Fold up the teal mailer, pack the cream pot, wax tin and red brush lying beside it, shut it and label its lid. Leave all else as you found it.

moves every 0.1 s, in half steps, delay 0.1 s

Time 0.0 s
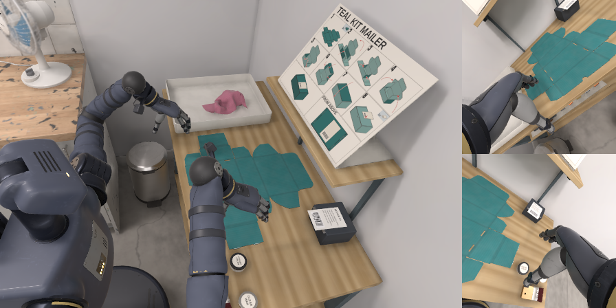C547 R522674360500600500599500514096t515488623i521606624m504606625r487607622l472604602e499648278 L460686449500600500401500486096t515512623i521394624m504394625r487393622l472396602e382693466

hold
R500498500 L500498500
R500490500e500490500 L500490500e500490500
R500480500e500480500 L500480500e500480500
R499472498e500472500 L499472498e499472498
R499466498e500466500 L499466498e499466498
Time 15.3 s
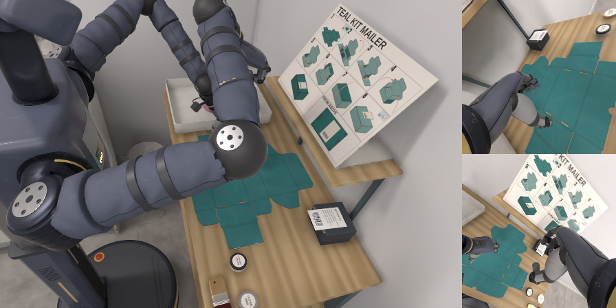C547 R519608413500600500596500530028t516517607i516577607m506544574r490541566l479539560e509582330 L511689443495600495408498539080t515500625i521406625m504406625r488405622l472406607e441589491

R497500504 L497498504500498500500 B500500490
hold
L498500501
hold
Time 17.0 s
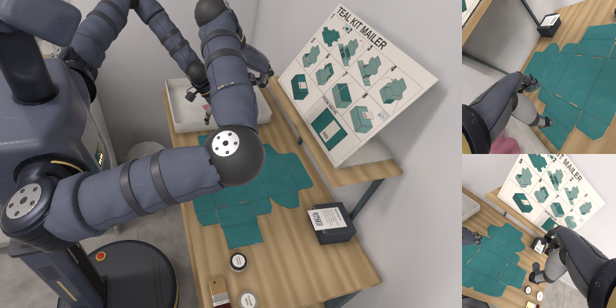C547 R520608410500600500596500527028t516517607i516577607m506544574r490541566l479539560e508582326 L501685463496600505403495525080t515500625i521406625m504406625r488405622l472406607e422587500

L440492557506478499500
L440494544504480498500
L440500528501480497500
L447504515500480496500e410562514
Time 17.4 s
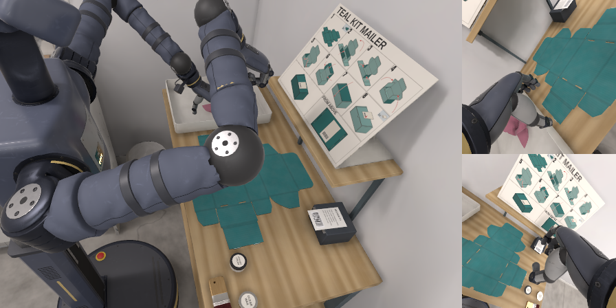C547 R520608410500600500596500527028t516517607i516577607m506544574r490541566l479539560e508582326 L488683474497600507400497509080t515500625i521406625m504406625r488405622l472406607e400596504

L457508509499482494500e420574507
L471512509499484494500e430588501
L484518513501486497500e441600495
L494524519502490499500e460608490
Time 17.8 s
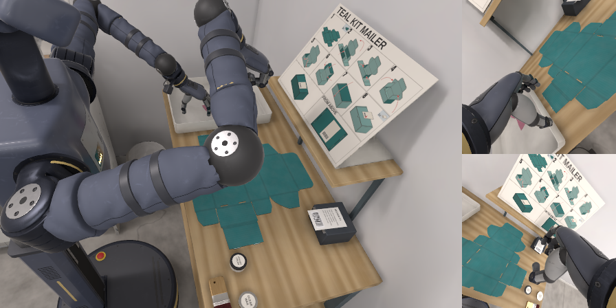C547 R519608410500600500596500527028t516517607i516577607m506544574r490541566l479539560e508582326 L481685477501600506400501496080t515500625i521406625m504406625r488405622l472406607e385615505

L503530514501492502500e478612485
L515534503497496504500e496614480
L526538489496502505500e514616475
L534538475493508504500e529612469
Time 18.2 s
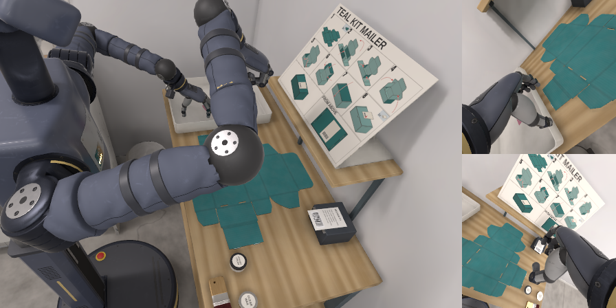C547 R519608410500600500596500527028t516517607i516577607m506544574r490541566l479539560e508582326 L482692479499600505400500491080t515500625i521406625m504406625r488405622l472406607e383639501

L543534461491514505500e543604466
L550528448491520505500e555592463
L553520438492522502500e563580461
L553514430492524502500e566568462
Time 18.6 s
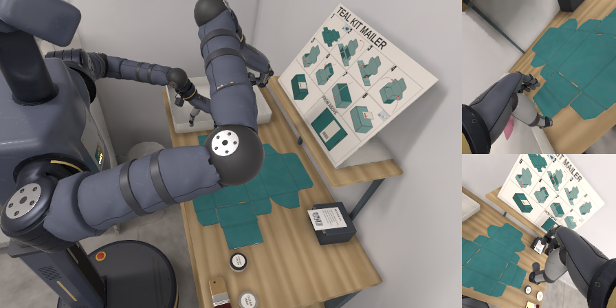C547 R520608410500600500596500527028t516517607i516577607m506544574r490541566l479539560e508582326 L490698471496600499400496501080t515500625i521406625m504406625r488405622l472406607e391656495

L552506427494526501500e568556461
L549498426495528498500e566544462
L544494429495526498500e563534466
L537492434497524499500e558526469
